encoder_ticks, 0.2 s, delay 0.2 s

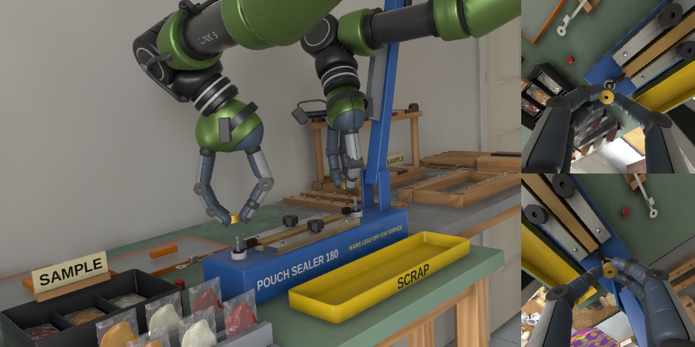R joints -11 9 76 25 -111 47, 468 -111 119, 7 -5 -100, 85 -53 9, 11, tips 0 -14 145, 12 13 146, -12 14 147. L joints -6 8 77 30 -109 54, 464 132 119, 2 3 -100, -72 -69 -3, 10, tips 0 15 145, 12 -14 146, -12 -10 146. Torso joints 830. Base. Camera -113 570 292, 75 -64 -17, -66 -75 -9
1922,2156,2914,2327,785,2580,11,0,-14,145,12,13,146,-12,14,147,1979,2143,2923,2388,805,2662,10,0,15,145,12,-14,146,-12,-10,146,830,0,0,2048

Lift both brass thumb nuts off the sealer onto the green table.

1877,2233,2809,2474,1026,2986,0,0,-2,141,12,4,143,-12,2,143,2003,2156,2902,2476,1018,2959,0,0,-3,136,12,2,140,-12,1,141,830,0,0,2048
